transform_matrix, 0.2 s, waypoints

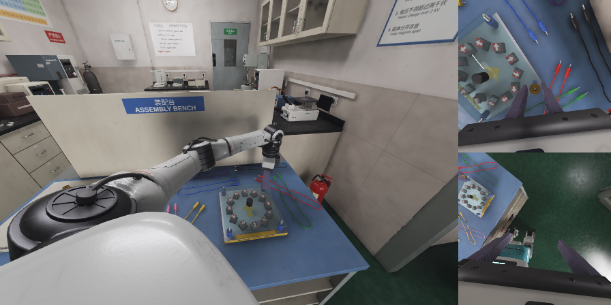R 335 -164 525, 0 0 -100, 0 -100 0, 128. L 578 407 66, 0 0 -100, 80 60 1, 37. Base. Head 54 32. Camera 123 72 575, 50 68 -53, 81 -59 0
right matrix: 1.000 0.000 0.000 0.335 0.000 -1.000 0.000 -0.164 0.000 0.000 -1.000 0.525; gripper: 0.128
left matrix: -0.602 0.799 0.003 0.578 0.799 0.602 0.004 0.407 0.001 0.005 -1.000 0.066; gripper: 0.037
base: 0.000 0.000 0.000
head: 0.938 0.558

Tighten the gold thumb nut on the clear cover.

left matrix: -0.731 0.682 0.003 0.578 0.682 0.731 0.004 0.406 0.001 0.005 -1.000 0.066; gripper: 0.000
